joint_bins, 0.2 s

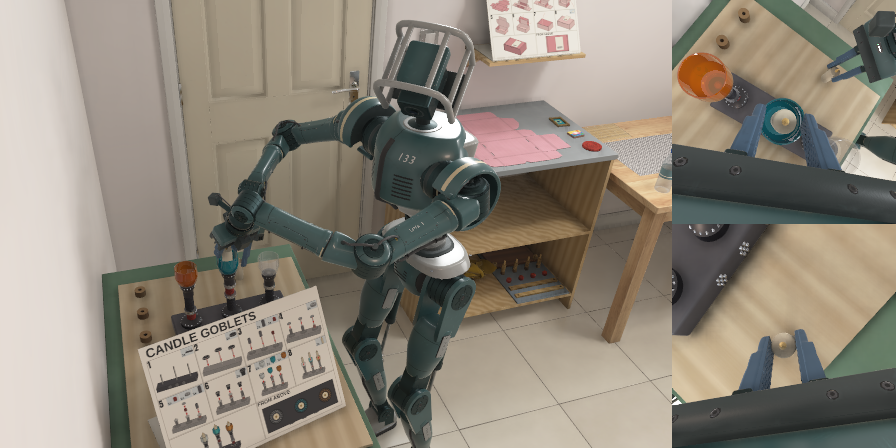R joints 39 61 -58 110 -119 55 6, 470 -235 921, 39 31 -87, 63 -78 0, 25. L joints 79 7 -63 63 -97 80 -29, 571 -68 1109, 8 -50 -86, -99 -16 1, 40. Torso joints 487. Base. Camera 1085 1216 2115, -45 -69 -56, -85 53 3

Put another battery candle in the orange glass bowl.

128 128 128 128 128 128 128 39 128 128 128 128 128 128 128 94 128 128 128 128
